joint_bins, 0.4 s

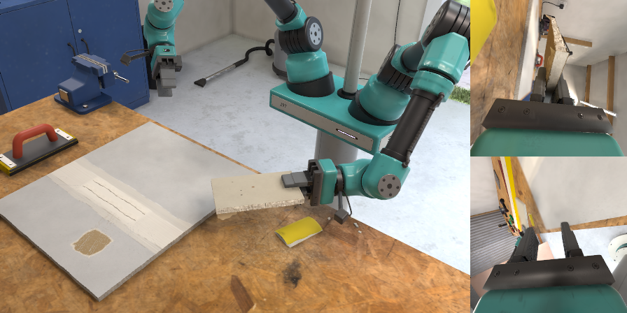R joints -8 33 87 39 34 -4, 711 -115 171, 43 67 -61, -15 -61 -78, 42. L joints 23 40 94 105 59 -62, 710 318 84, 81 -59 0, 0 -1 100, 14. Camera 1360 819 736, -57 -59 -58, -72 70 0

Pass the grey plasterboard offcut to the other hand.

142 150 113 221 128 54 115 100 142 117 142 115 125 28
